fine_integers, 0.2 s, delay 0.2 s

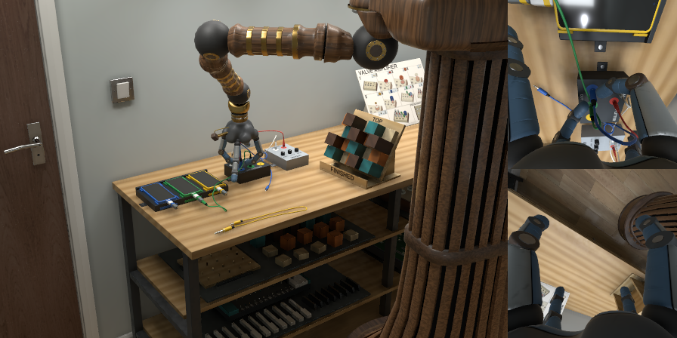R 411 -496 283, 0 0 -100, 0 100 0, 195, tips 0 -110 179, 109 0 179, 0 109 179, -109 0 179. L 625 429 65, 8 -5 -100, 52 86 0, 26, tips 0 22 163, 145 0 158, 0 -23 163, -143 0 161. Base. Camera -1331 1165 938, 85 -34 -39, -38 -93 -1
41133,-49620,28335,-5,-31398,4,19540,0,-10963,17891,10945,2,17896,1,10942,17898,-10945,2,17896,62495,42942,6469,8199,29429,-417,2555,0,2242,16338,14510,-2,15847,41,-2273,16301,-14257,-6,16064,0,0,0

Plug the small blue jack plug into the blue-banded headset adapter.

41123,-49614,28318,-3,-31391,2,19540,0,-10955,17894,10935,2,17900,1,10935,17900,-10935,2,17900,62509,42976,7874,8199,29432,-420,2465,0,2221,16346,14747,-2,15586,60,-2243,16292,-14590,-6,15732,7,4,-2
